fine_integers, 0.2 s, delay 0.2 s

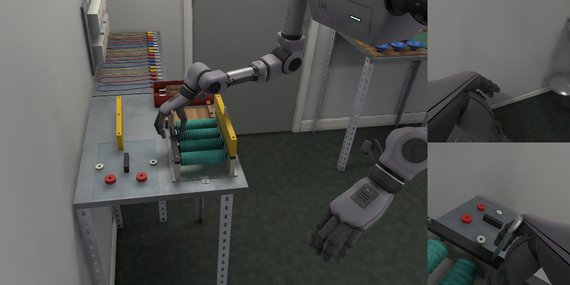R 433 -309 82, 10 22 -97, 96 -28 3, 45, tips 15 17 125, 23 76 125, 5 76 125, -13 77 121, -34 77 109. L 355 387 235, 0 0 -100, -100 0 0, 96, tips 15 12 123, 26 -105 124, 5 -106 125, -16 -106 122, -40 -102 103. Base. Camera 840 729 836, -39 -71 -58, -88 47 2
43262,-30911,8165,-24012,-18108,-3201,4476,1471,1656,12463,2315,7642,12524,500,7622,12538,-1343,7661,12138,-3432,7687,10916,35530,38716,23525,22203,-22220,4,9600,1503,1196,12309,2592,-10541,12444,500,-10618,12530,-1612,-10633,12168,-3972,-10202,10319,0,0,0

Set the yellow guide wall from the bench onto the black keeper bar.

43232,-31369,10151,-24080,-18068,-3080,4423,1477,1734,12462,2328,7577,12532,500,7594,12533,-1348,7606,12134,-3410,7625,10914,35529,38716,23526,22205,-22218,3,9600,1503,1195,12310,2592,-10541,12444,500,-10617,12530,-1611,-10632,12168,-3972,-10201,10319,10,-19,-1
